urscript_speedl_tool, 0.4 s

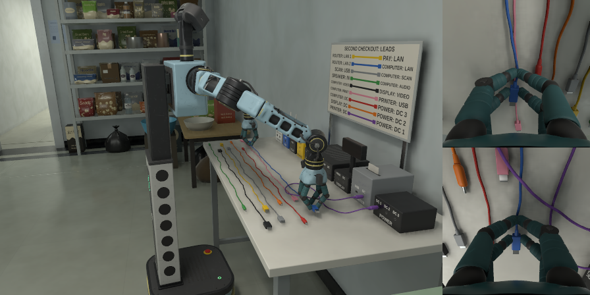R 291 527 1072, -1 100 4, 98 0 18, 0, tips 19 -3 131, 19 7 132, -19 13 131, -19 -12 130. L 142 526 1831, 1 100 -5, -98 0 -19, 0, tips 18 6 130, 19 -4 131, -19 -16 129, -19 9 129. Base. Camera 560, -1 29 96, 100 3 0

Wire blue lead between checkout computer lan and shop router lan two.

speedl(in_tool([0.023, -0.116, -0.179, 0.01, 0.00, -0.04]), a=5) # right
rq_move(255) # right
set_thumb([0.000, 0.000, 0.000]) # right
set_index([0.000, 0.000, 0.000]) # right
set_middle([0.000, 0.000, 0.000]) # right
set_ring([0.000, 0.000, 0.000]) # right
speedl(in_tool([0.020, 0.117, -0.187, 0.00, 0.00, 0.04]), a=5) # left
rq_move(255) # left
set_thumb([0.000, 0.000, 0.000]) # left
set_index([0.000, 0.000, 0.000]) # left
set_middle([0.000, 0.000, 0.000]) # left
set_ring([0.000, 0.000, 0.000]) # left
set_base([0.000, 0.000, 0.000])
